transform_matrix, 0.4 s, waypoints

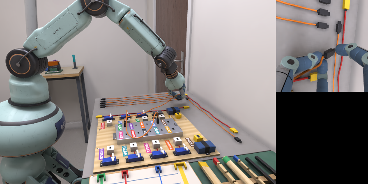R 652 2 50, 43 35 -83, 87 -41 28, 18, tips 0 -7 146, 29 17 147, -8 5 147. Base. Camera 302 -831 367, 15 94 -31, 98 -17 -4
matrix: 0.247 0.867 0.432 0.652 0.843 -0.413 0.345 0.002 0.478 0.279 -0.833 0.050; gripper: 0.018; thumb: 0.000 -0.007 0.146; index: 0.029 0.017 0.147; middle: -0.008 0.005 0.147
base: 0.000 0.000 0.000

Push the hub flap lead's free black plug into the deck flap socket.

matrix: 0.218 0.881 0.420 0.645 0.851 -0.382 0.360 -0.004 0.478 0.279 -0.833 0.050; gripper: 0.017; thumb: 0.000 -0.006 0.146
base: -0.001 0.000 0.000
